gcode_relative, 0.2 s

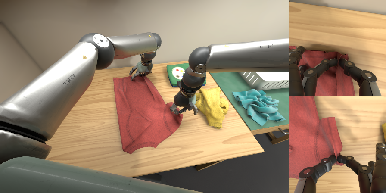R 476 -101 63, -1 0 -100, 39 -92 -1, 0, tips 0 -11 143, 23 86 142, 0 5 143, -23 78 145. L 750 136 24, 28 20 -94, 41 -91 -7, 0, tips 0 11 143, 23 -77 145, 0 -6 143, -23 -78 145. Base. Head 10 52. Camera 131 12 600, 60 11 -79, 17 -99 0

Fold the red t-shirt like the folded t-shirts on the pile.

T1 G91 G1 X-0.4 Y0.1 Z0.2
T2 G91 G1 X-1.1 Y2.9 Z8.2
T2 M100 (thumb) 0.0 10.6 8.0
T2 M100 (index) 0.0 4.1 2.1
T2 M100 (middle) 0.0 -15.0 13.0
T2 M100 (ring) 0.0 4.5 1.8
